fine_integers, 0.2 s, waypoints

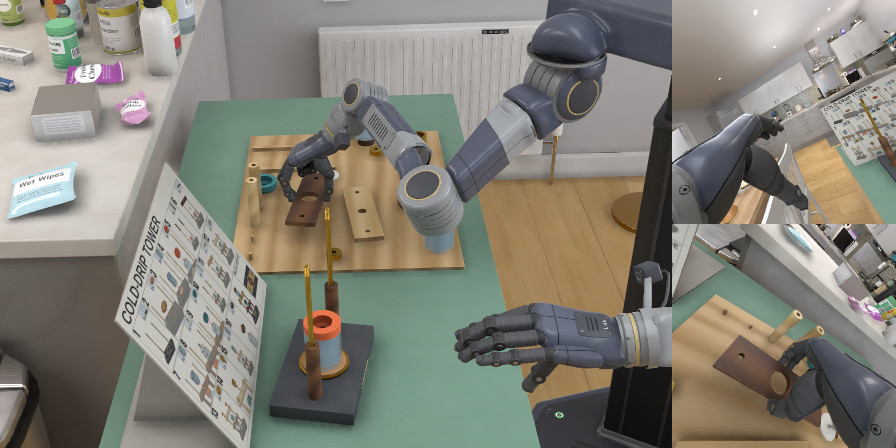R 183 -667 65, 0 0 -100, 35 -94 0, 54, tips 15 12 125, 24 81 125, 6 81 125, -10 41 57, -22 41 51. L 712 -67 289, 26 -68 -69, -43 56 -71, 96, tips 15 12 123, 21 -106 124, 4 -106 125, -13 -107 122, -28 -104 102. Base. Camera 1501 203 1013, -72 -44 -54, -50 86 -3
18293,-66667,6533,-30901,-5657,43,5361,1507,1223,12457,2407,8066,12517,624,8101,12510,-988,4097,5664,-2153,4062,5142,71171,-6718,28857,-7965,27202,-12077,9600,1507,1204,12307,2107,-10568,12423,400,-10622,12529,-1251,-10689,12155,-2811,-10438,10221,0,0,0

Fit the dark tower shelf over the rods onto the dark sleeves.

27933,-63342,13533,-30868,-5664,-93,3901,1479,2128,12356,2361,7696,12546,609,7645,12418,-989,4296,5569,-2153,4161,5046,71195,-6629,28847,-7963,27202,-12074,9600,1507,1204,12307,2107,-10568,12422,400,-10622,12529,-1251,-10689,12155,-2811,-10438,10221,9,7,3
